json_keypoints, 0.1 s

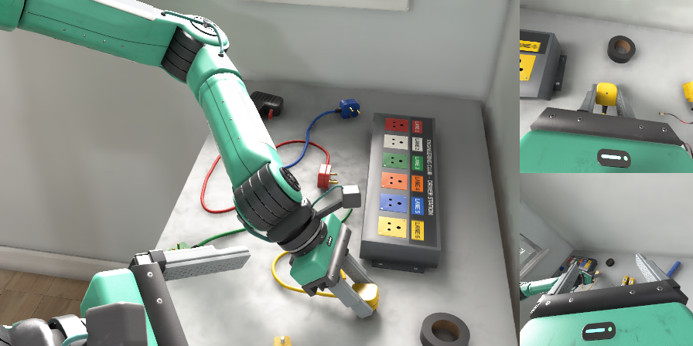R 586 -285 1135, 77 56 -30, 47 -82 -32, 110. L 701 31 824, 68 -15 -72, -20 -98 1, 35. Camera 618 -589 1514, -8 79 -61, 100 10 -1
{"right": {"points": [493.8, -352.9, 1171.7, 555.4, -232.1, 1156.1, 616.9, -338.8, 1114.6]}, "left": {"points": [619.1, 48.9, 910.1, 695.4, 4.0, 824.6, 706.6, 57.7, 824.0]}}

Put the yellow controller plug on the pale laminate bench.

{"right": {"points": [493.8, -352.8, 1171.6, 555.3, -232.0, 1156.0, 617.0, -338.8, 1114.7]}, "left": {"points": [618.8, 48.6, 909.7, 696.5, 8.9, 824.3, 705.5, 52.9, 823.9]}}
